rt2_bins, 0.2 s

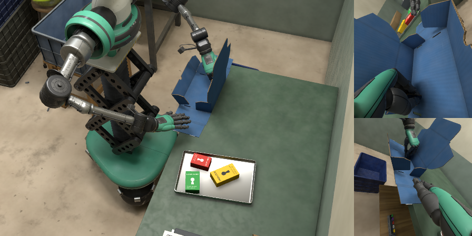R 378 -287 881, 6 14 -99, 54 83 15, 30, tips 55 104 74, 27 144 96, 5 153 102, -18 145 97, -39 121 88. L 456 80 875, 27 15 -95, -56 83 -3, 0, tips 15 -38 124, 22 -50 125, 2 -49 124, -12 -48 121, -26 -47 109. Base. Camera 920 -1360 2409, -27 58 -77, 92 39 -3

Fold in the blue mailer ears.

0 109 130 123 145 119 126 176 128 128 128 128 128 128 128 128 128 128 128 128 128 128 128 128 128 128 128 128 128 255 128 128 128 128 128 128 128 128 128 128 128 128 128 128 128 128 128 128
